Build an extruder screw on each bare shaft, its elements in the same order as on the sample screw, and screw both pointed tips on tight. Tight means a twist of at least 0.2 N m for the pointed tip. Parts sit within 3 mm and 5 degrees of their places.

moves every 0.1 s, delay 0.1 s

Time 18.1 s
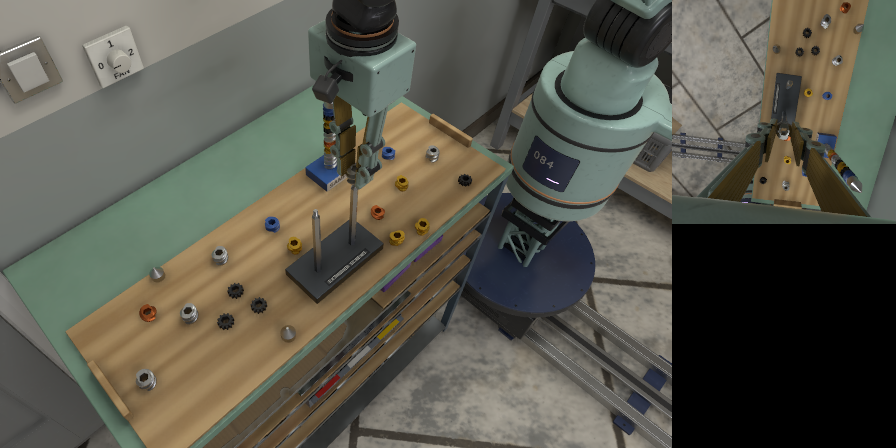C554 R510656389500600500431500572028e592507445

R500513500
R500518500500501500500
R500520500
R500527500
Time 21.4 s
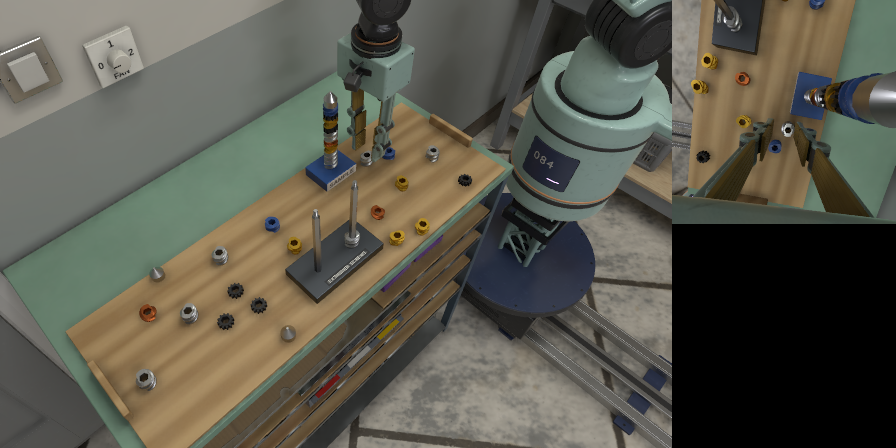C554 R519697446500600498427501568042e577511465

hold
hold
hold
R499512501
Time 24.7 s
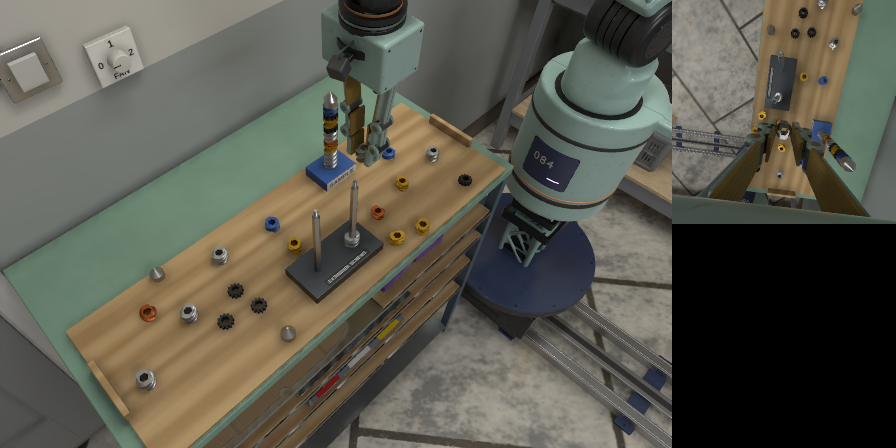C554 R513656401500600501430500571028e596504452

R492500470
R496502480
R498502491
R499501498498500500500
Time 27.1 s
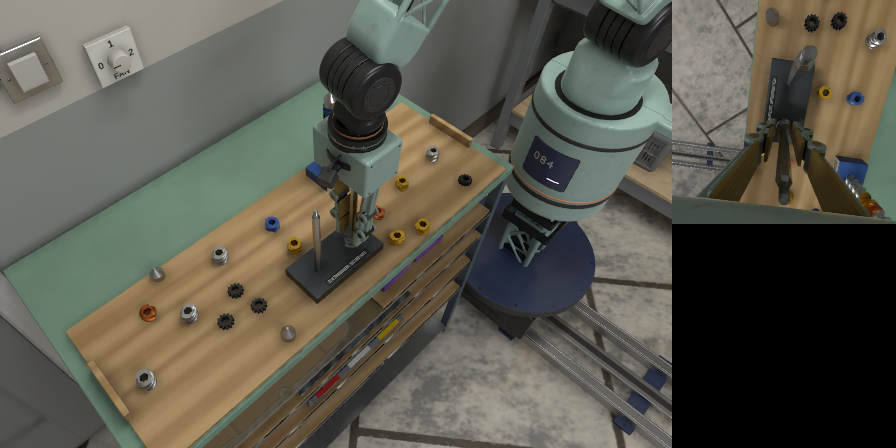C554 R510697390500600500430500571038e573522432

hold
hold
R508497507
R517495515
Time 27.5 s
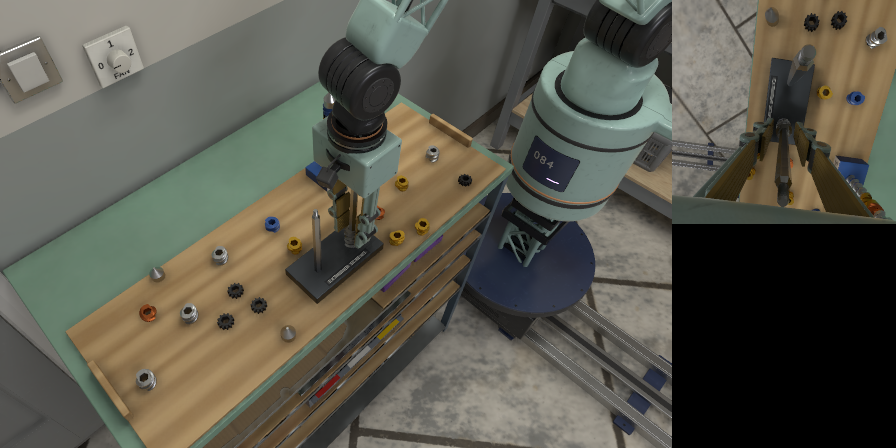C554 R510697390500600500430500571042e573522432

R530493522500504500500
R540496522500510500500
R548501517500517500500
R551505510501523499500
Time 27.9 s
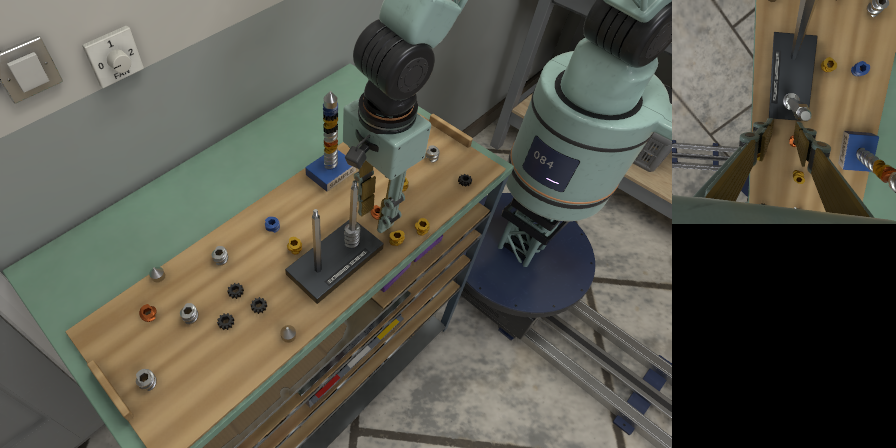C554 R524695398499600499437500578042e580516437

R548507505501524498500
R542506503501521498500
R529504502501515498500
R519503502501509498500
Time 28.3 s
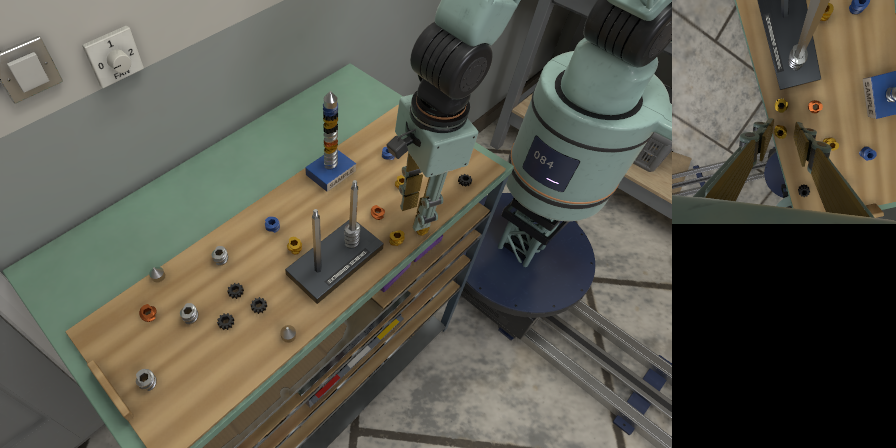C554 R543698401498600500465500594042e590511437

R509502501500504498500
hold
hold
hold
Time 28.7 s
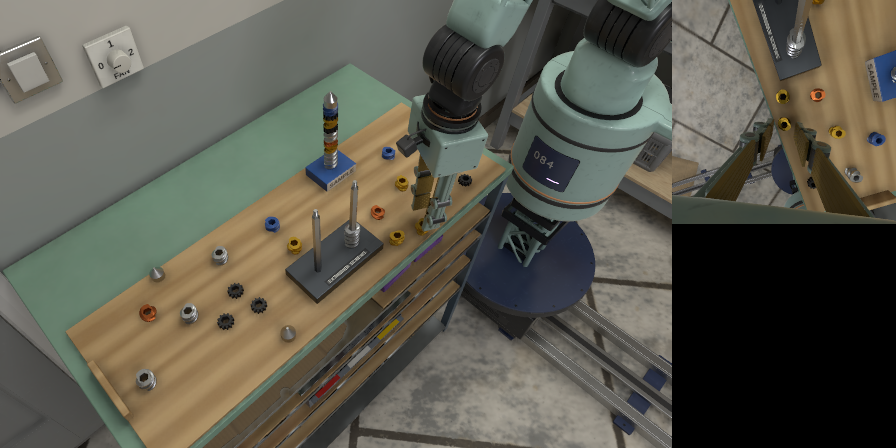C554 R546698401499600500471500596042e591510437

R500512500
R500523500500501500500
R499525500
R500517500500500500480
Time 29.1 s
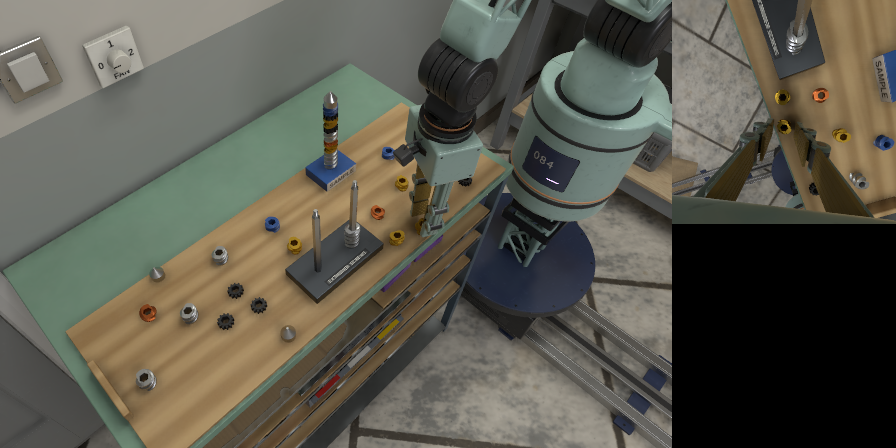C554 R546705401500600500472500596042e588513434

R500509500
hold
hold
hold
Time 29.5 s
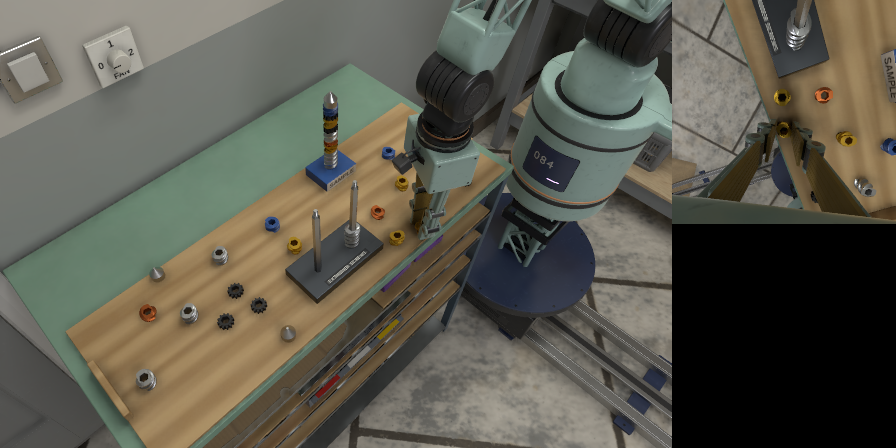C554 R546708401500600500471500596028e584516431

hold
R500498500500500500492
R499488499
R497474499
R489459497500495500500
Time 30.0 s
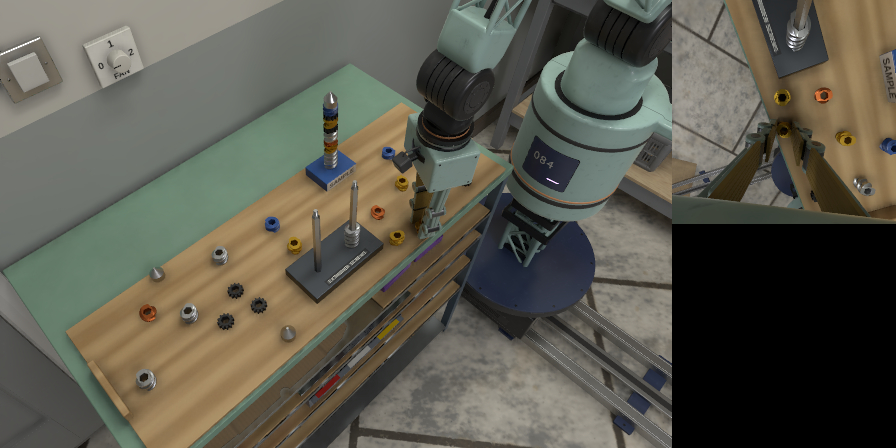C554 R546706401500600500471500596028e585515433

R480450494500490500500
R476447492501488499500
R474447492501488499500
R473447492500489500500
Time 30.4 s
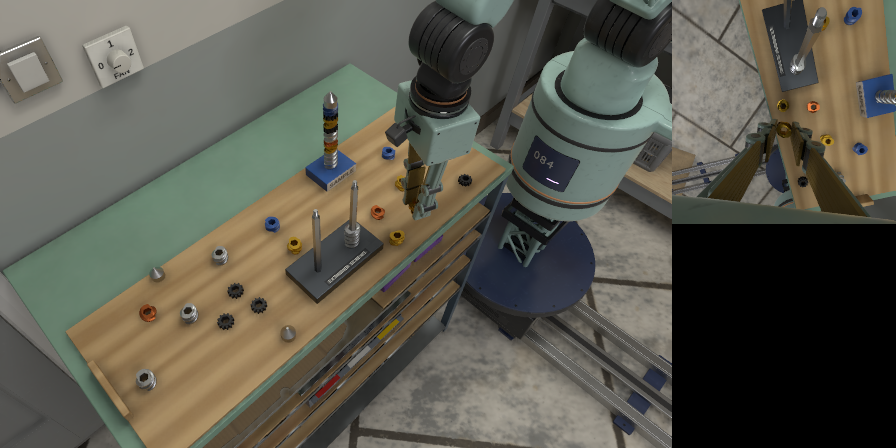C554 R539686399500600500460500592028e595507442

R473446492500490500500
R472449491500488500500
R467453489501485500500
R461469488501486500500
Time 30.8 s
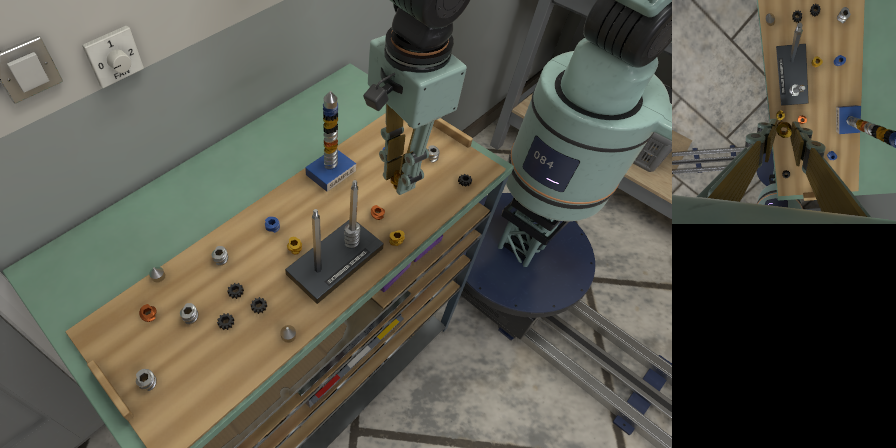C554 R528664395500600500446501584028e601503448

R459487487500489500500
R465500489500492501500
R477502493500495502500
R489502496
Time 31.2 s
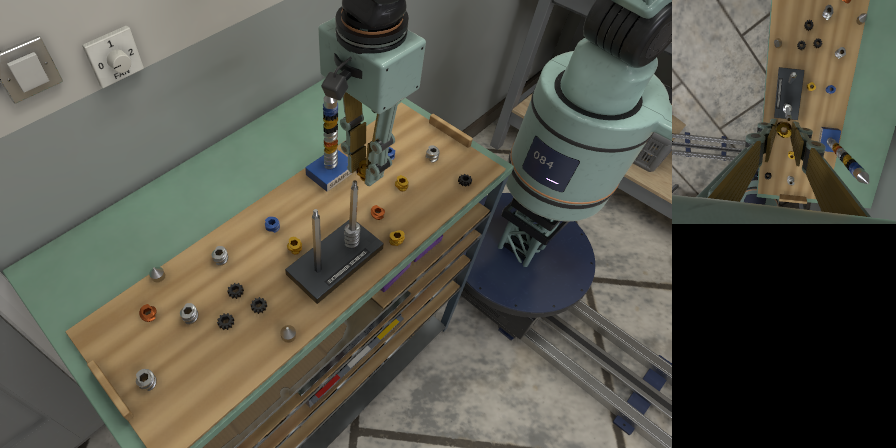C554 R513655390502600501432501573028e593507446

hold
R499500500499500501500
hold
hold
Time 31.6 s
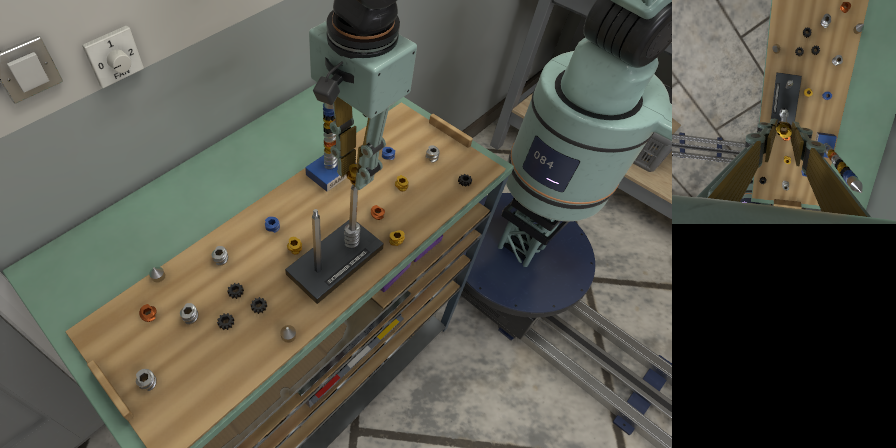C554 R510656389500600500431500572028e592507445

R501507500500499500500
R501513501
R500518500500499500500
R500519500
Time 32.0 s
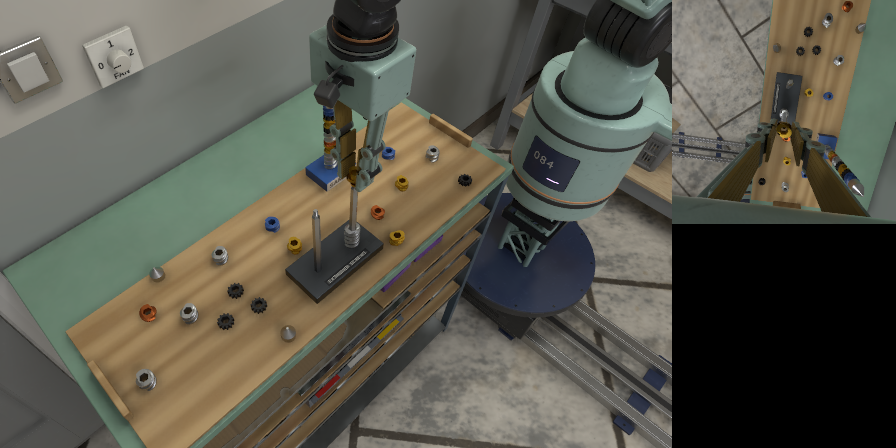C554 R510659390500600500430500571028e591508444

R500527500500499500500
R500536500
R500544500500499500500
R500545500
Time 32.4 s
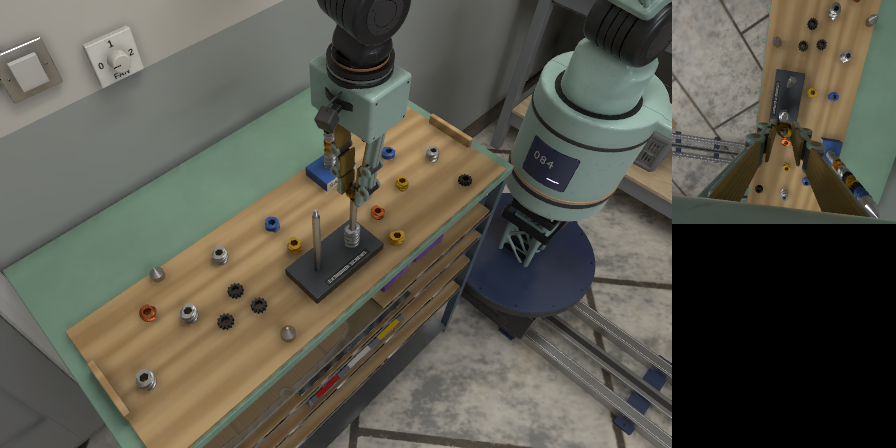C554 R510670390500600500429500571028e586512441

R500539500499499501500
R500532500499498501500
R500522500
R500514500500500501514
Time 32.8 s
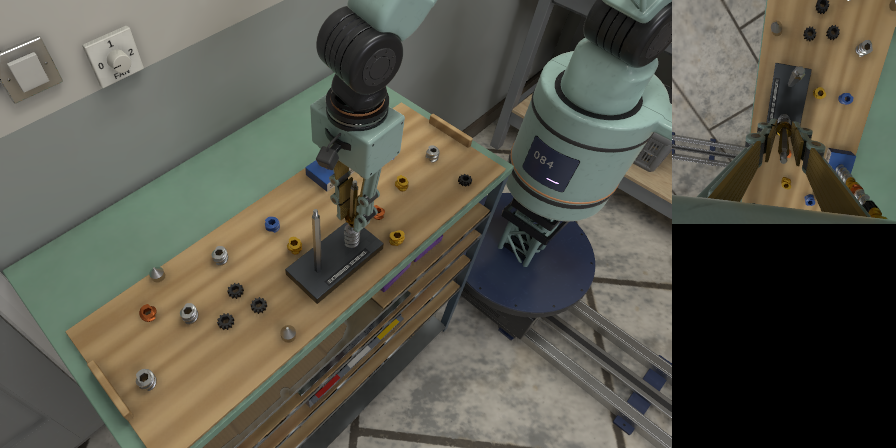C554 R510687390501600500428500569028e578518436

R500507500
hold
hold
hold
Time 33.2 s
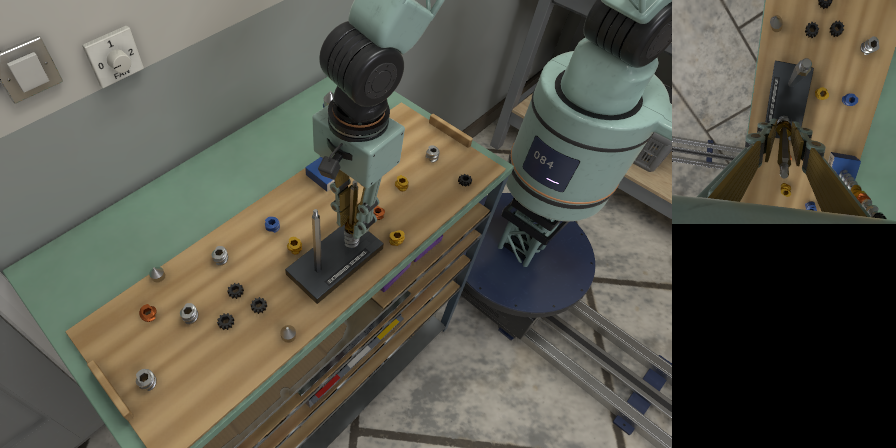C554 R510691390500600500428500569028e576519434

hold
hold
hold
R507497508
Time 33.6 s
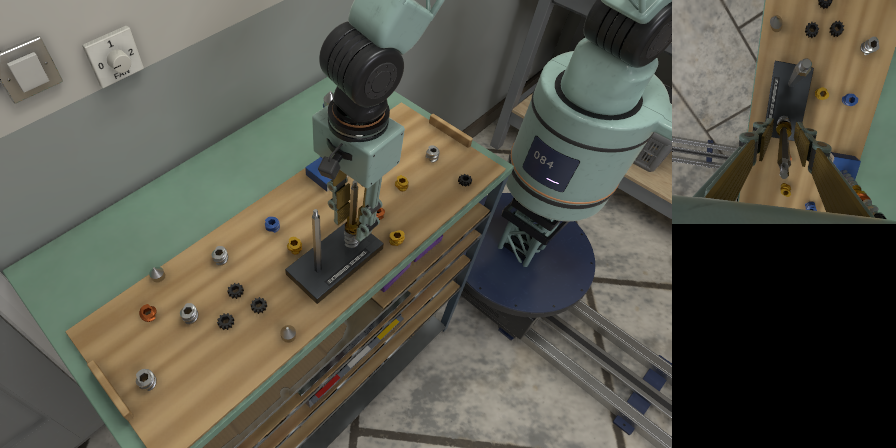C554 R510691390500600500428500569042e576519434

R515495517500499500500
R524498529500494500500
R527505536500489499500
R524514537500484499500
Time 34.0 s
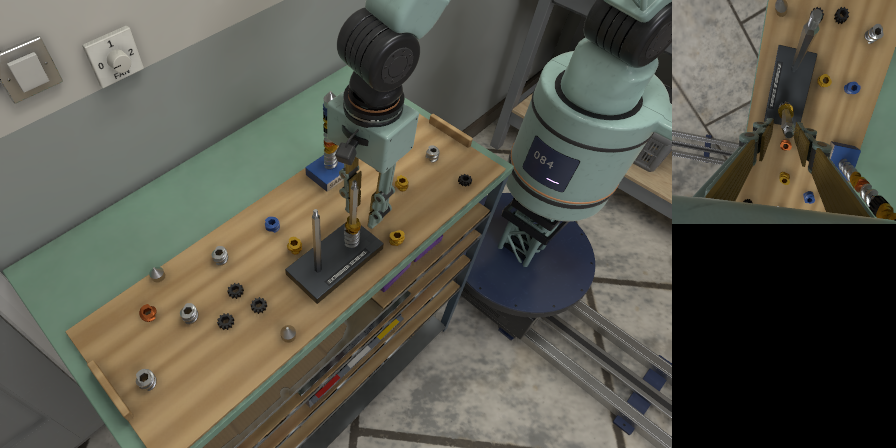C554 R517691398499600500424500565042e580516438

R517519531501481499500
R510518522501483499500
R506512514501489499500
R503505507501495500500
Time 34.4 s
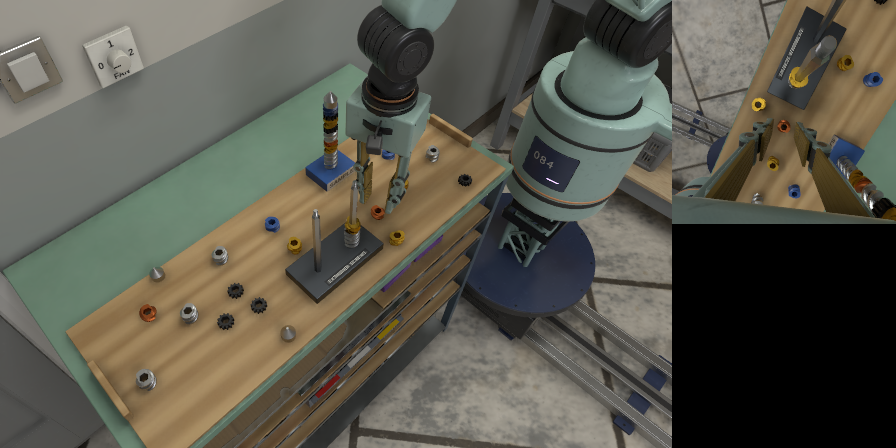C554 R523697410500600499411500545042e580514443

hold
hold
hold
R500513500
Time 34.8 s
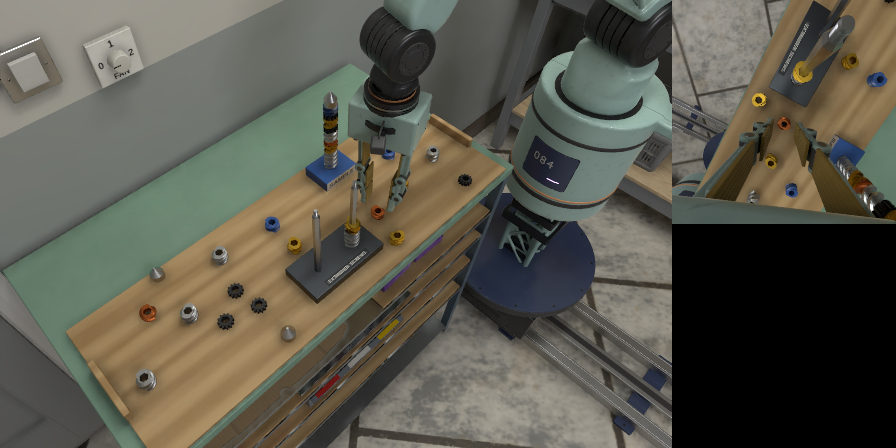C554 R524698411500600500409500542042e579514443

R500524500
R500528500
R501519500
R500510500
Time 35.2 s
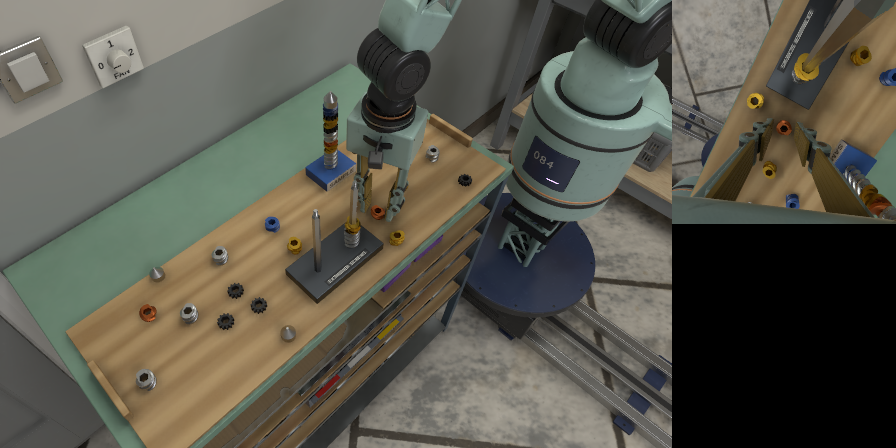C554 R524707411500600500410500543042e574519440

hold
hold
R500500500500500500480
hold
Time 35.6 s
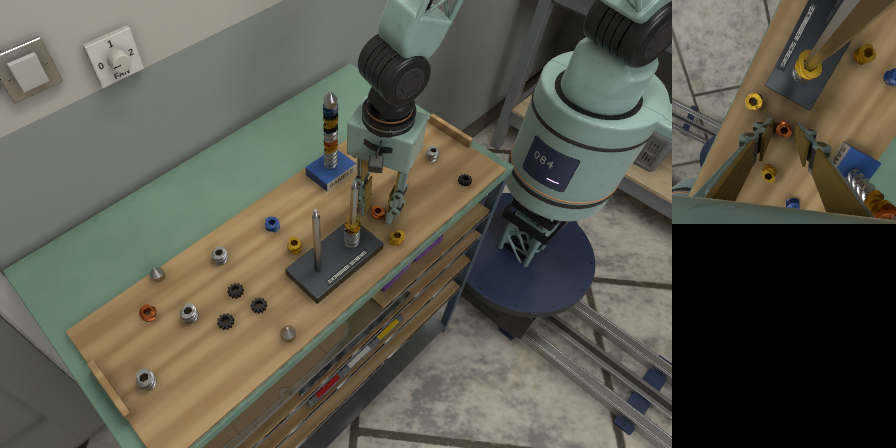C554 R524709411500600500410500543042e572520439

hold
hold
hold
hold
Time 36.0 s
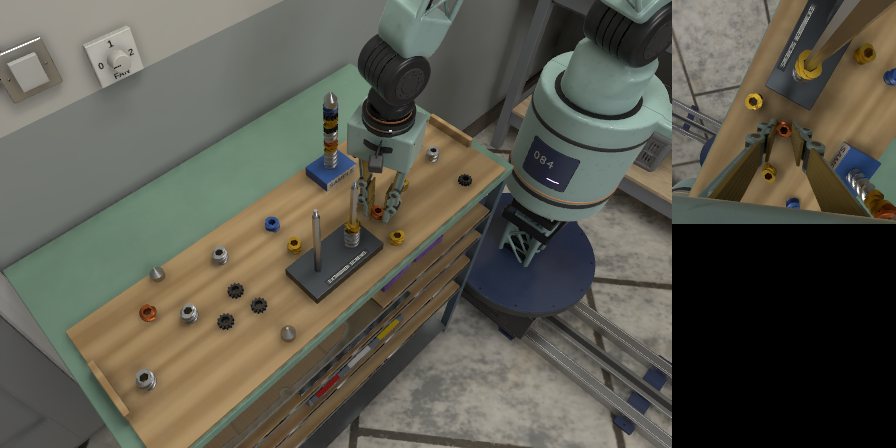C554 R524709411500600500410500543028e572520439

R500494500
R500482500500501500492
R498467498500503500500
R496454494500506500500
R494446490501508499500
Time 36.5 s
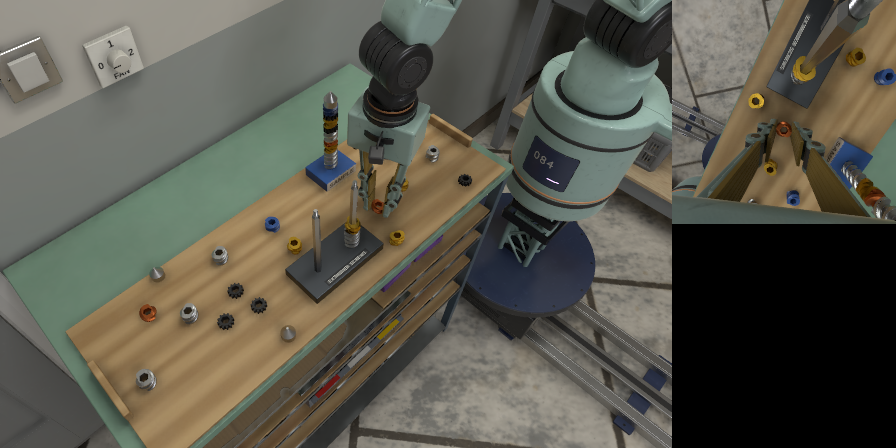C554 R523701411499600500410500544028e577516442

R493443488501509499500
R492444488500509499500
R492444488500508499500
R491445487500508499500
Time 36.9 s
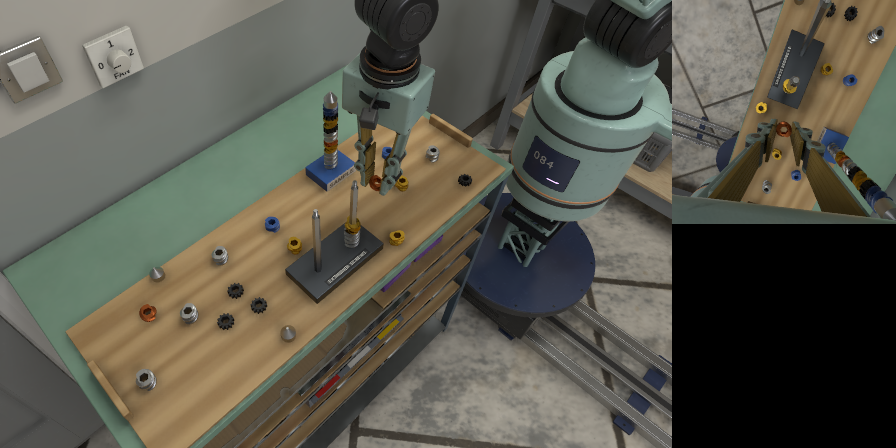C554 R521678406499600500417499555028e590507448

R490447484500510499500
R486460479500511499500
R480482470500510499500
R479500468501507499500
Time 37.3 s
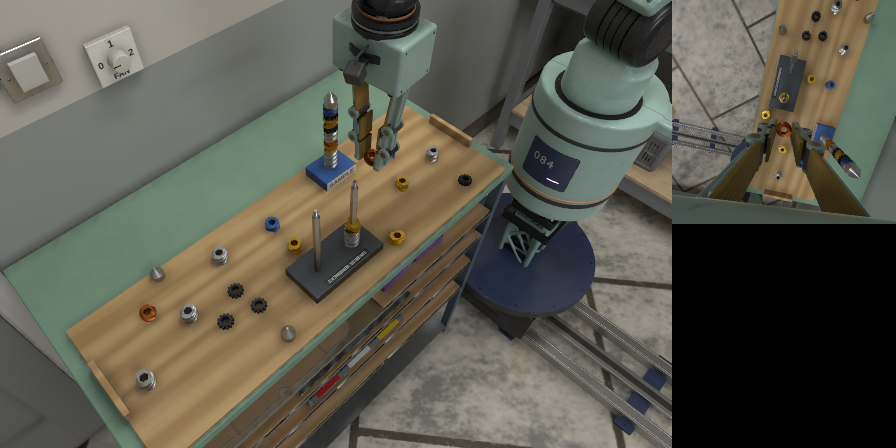C554 R517656400499600500425500566028e598503451

R484505475500504500500
R491503486499502501500
R496502495
hold
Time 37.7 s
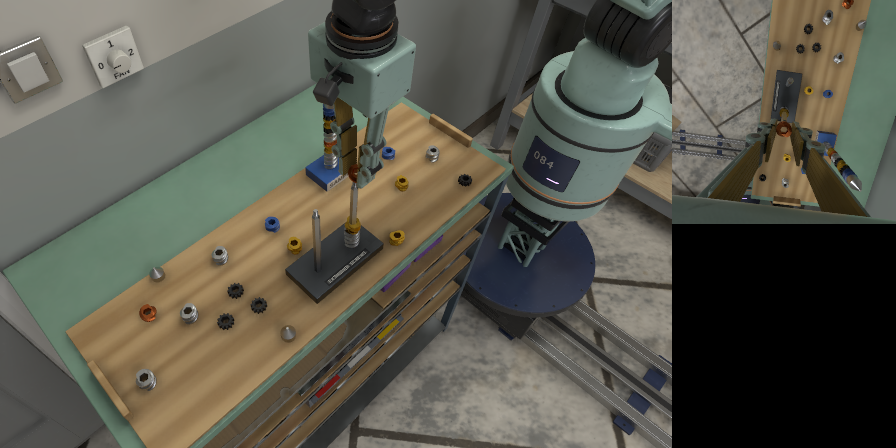C554 R510656390501600501430500572028e591508444

hold
hold
R500506500
R500512500
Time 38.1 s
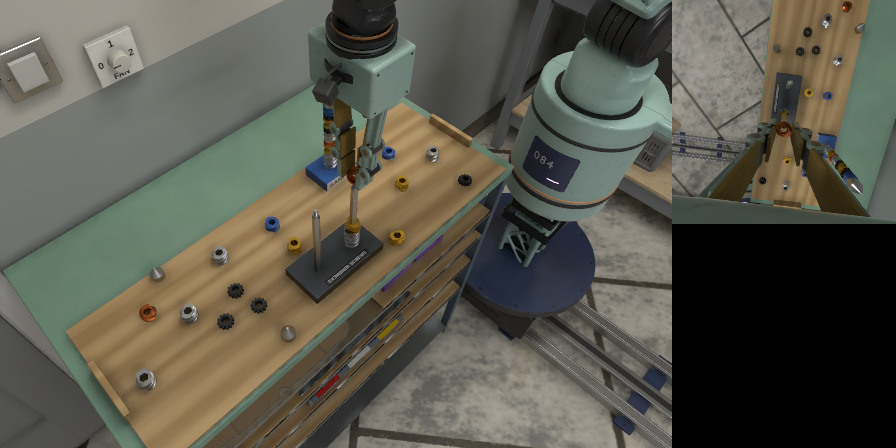C554 R510656389500600500430500572028e592508445

R499516500
R500517500
R500522500
R500529500499499501500
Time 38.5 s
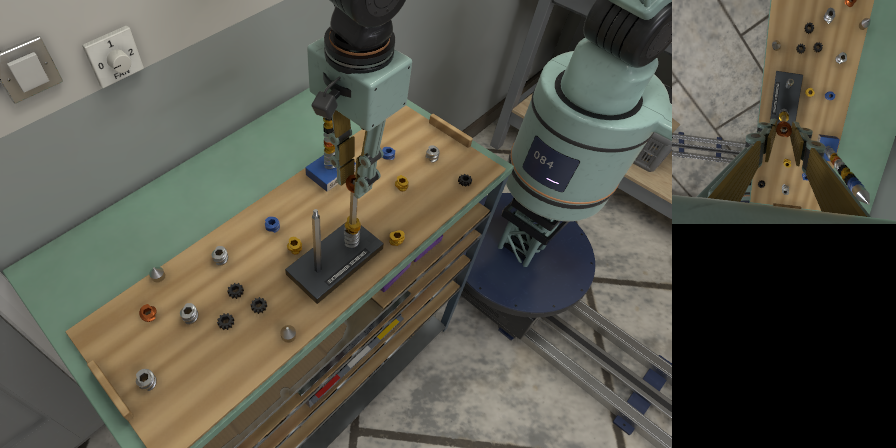C554 R510663390501600500430500572028e589510443

R500536500
R500539500500498501500
R500535500
R500529500
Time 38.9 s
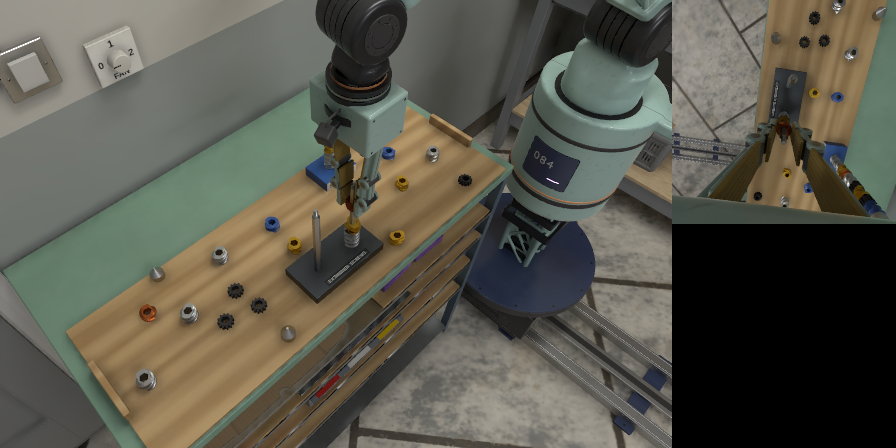C554 R509677389500600500429500571028e582514439

R500518500499499500500
R500512500499499500514
hold
R500502500
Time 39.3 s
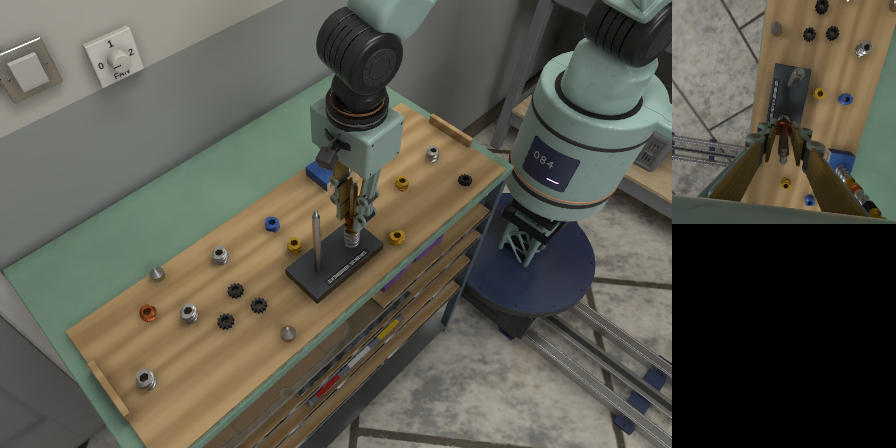C554 R509686389500600500428500570028e578518436

hold
hold
hold
R509498509
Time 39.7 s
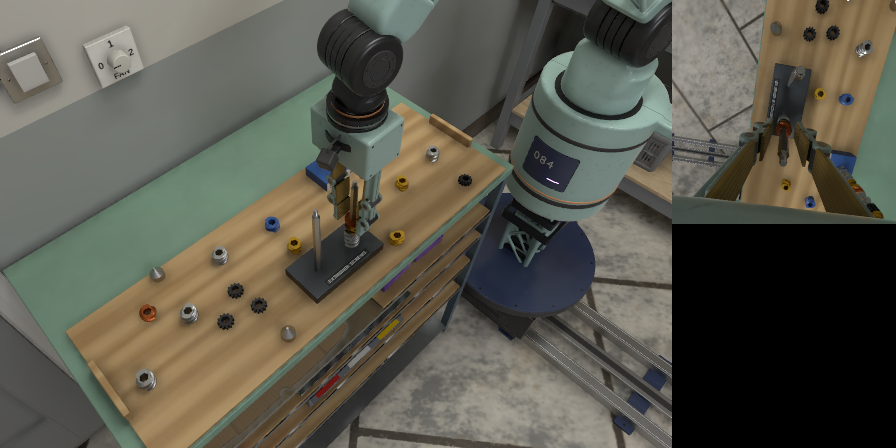C554 R509687389500600500428500570042e578518436

R518496518
R528493529
R534494537
R537499543501500499500
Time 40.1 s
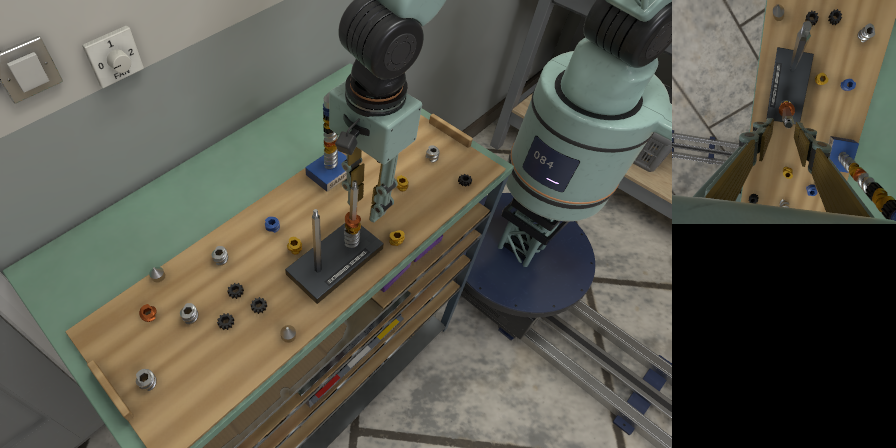C554 R518685398500600499428500570042e583513440

R535505545503500498500
R532512545504499497500
R532513546504499496500
R532513546503500496500
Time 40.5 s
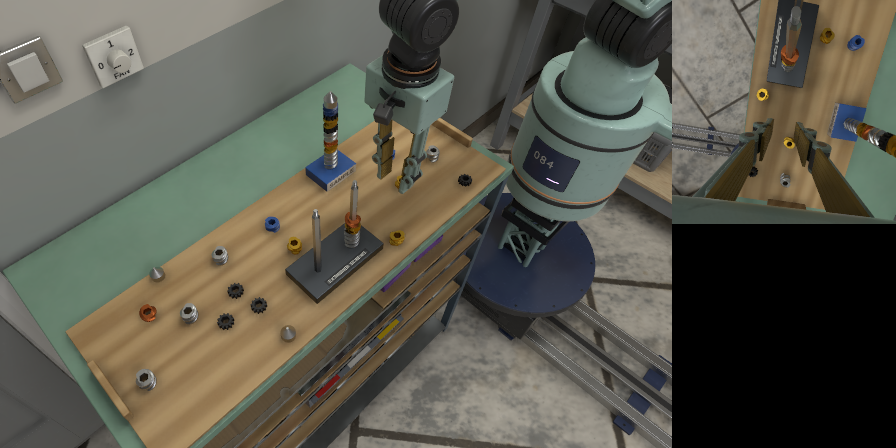C554 R533688417501600501428500569042e590507449

R532513547504500496500
R532513547
R531514545504499497500
R529512542504499497500
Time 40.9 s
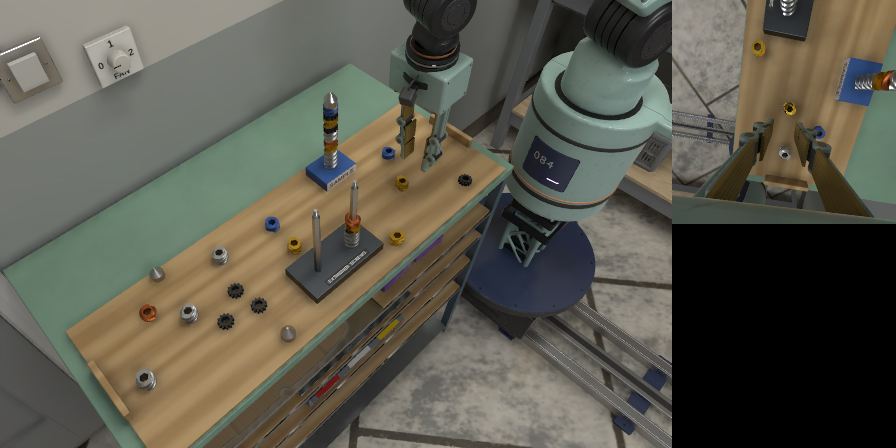C554 R546694437504600503428501569042e592505457

R525510536504500497500
R519507527
R512505517
R505503508503500499500
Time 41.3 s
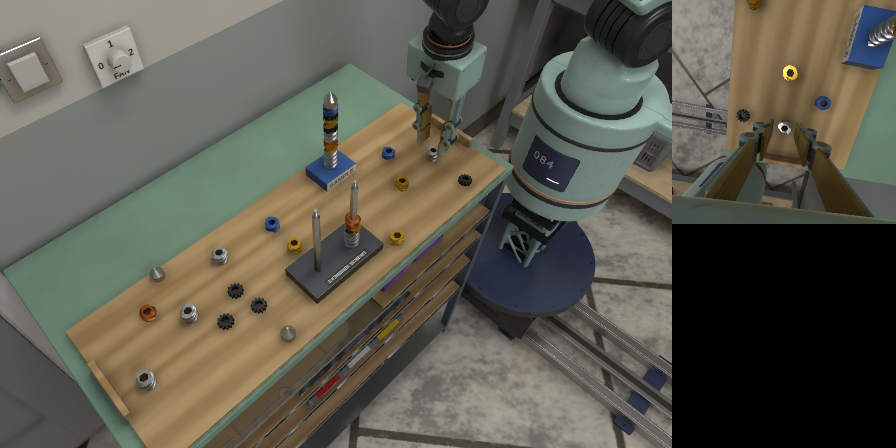C554 R556697451506600505427501569042e591504462

hold
hold
hold
R500512500
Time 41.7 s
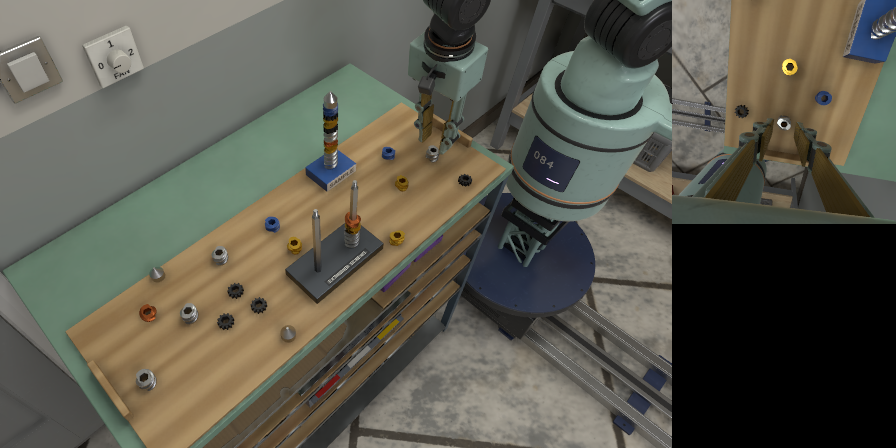C554 R556698452507599507427500569042e591504462

R501523500500499500500
R500525499
R500518500500499500500
R500509500
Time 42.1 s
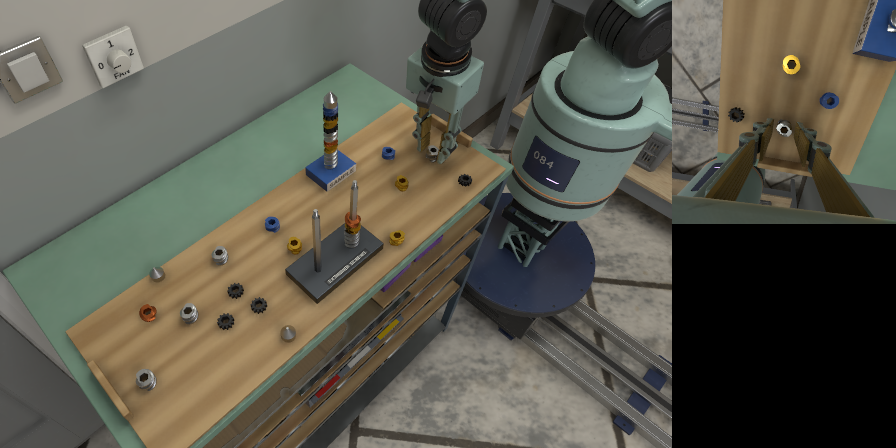C554 R557706452507599508427500568042e583508459

hold
R501499500
R500500500500500500480
hold
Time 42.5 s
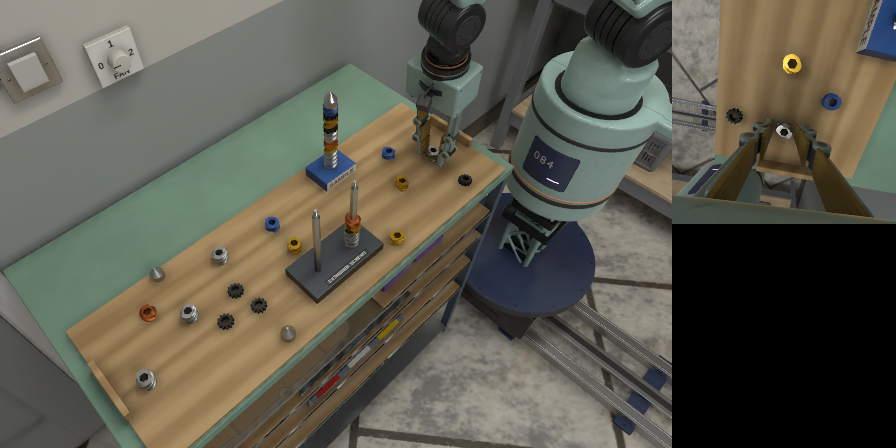C554 R556708452507599508426500568042e580510457

R500500500
hold
hold
hold
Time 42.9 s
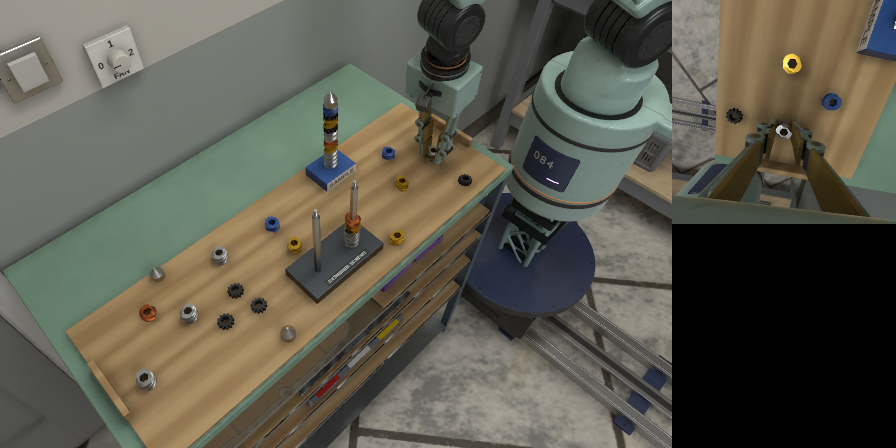C554 R556708452507599508426500568028e580510457

R500495500
R499484499500500500492
R494472492
R487464482500501500500
R480462473
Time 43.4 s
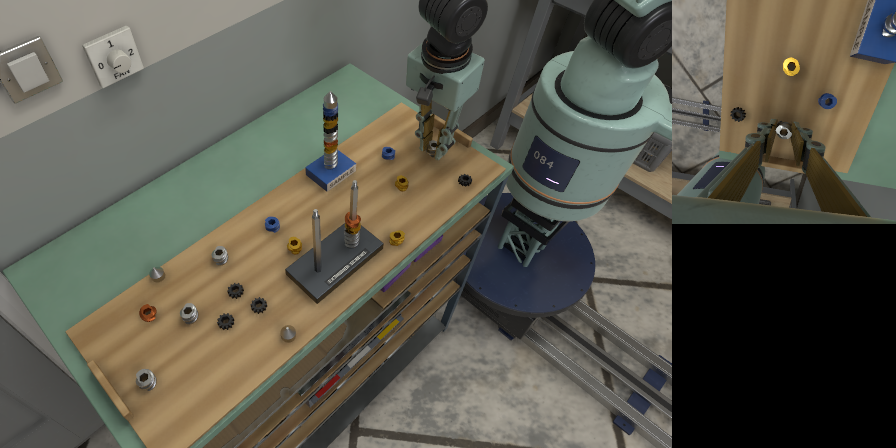C554 R555701451507599507427500568028e587506460

R476462469
R474465466499501499500
R473467464
R472469463499501500500
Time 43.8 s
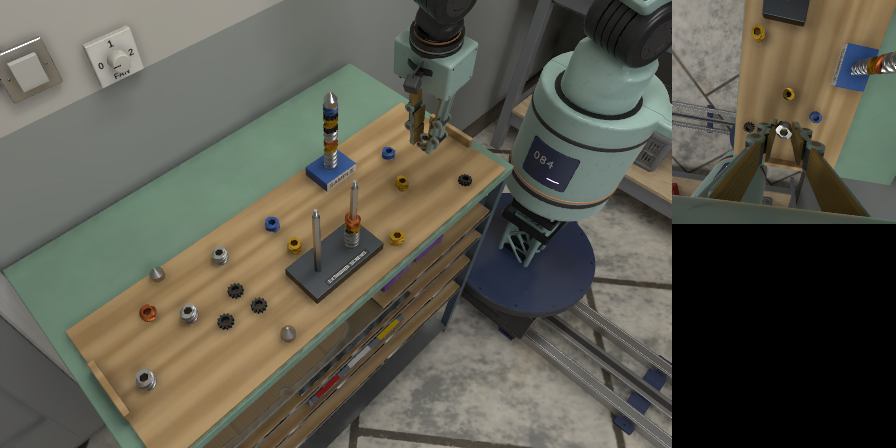C554 R546685438507599508427500569028e597502459

R472471463
R471472462499501501500
R471472462499501500500
R471472461499501500500
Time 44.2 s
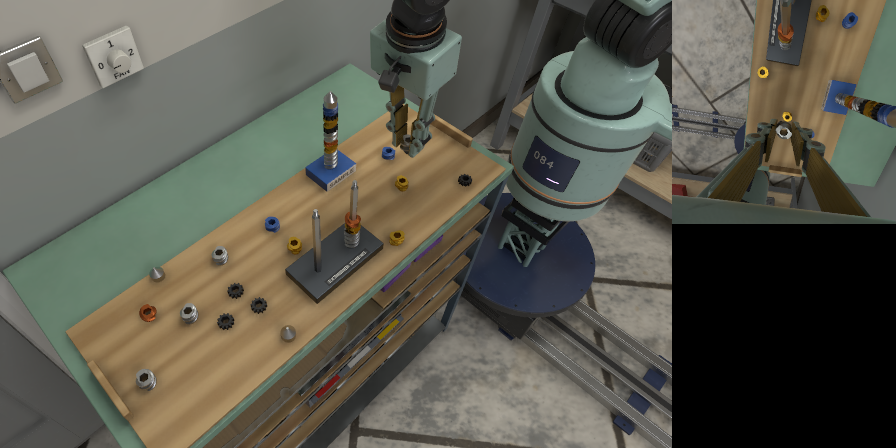C554 R535672423508599509428499570028e598502455

R471472462499501500500
R470473461
R469476460499501501500
R470483461
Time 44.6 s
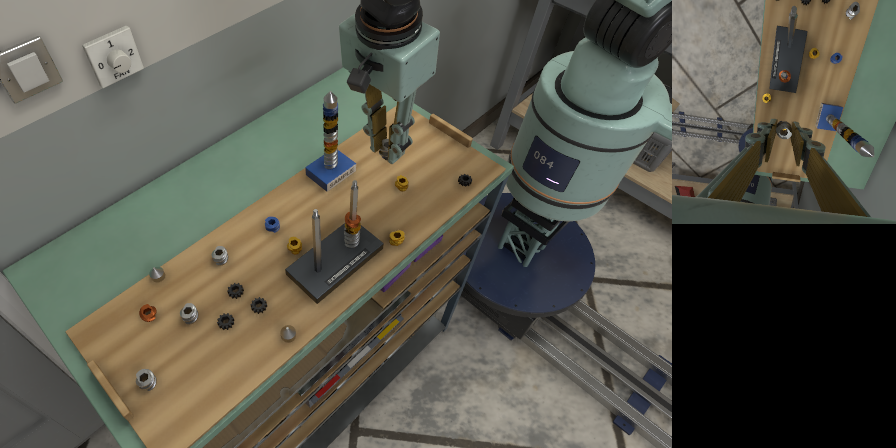C554 R523660407508599508429500571028e595505450

R473492464499501501500
R477498470498501501500
R484502480
R491502489
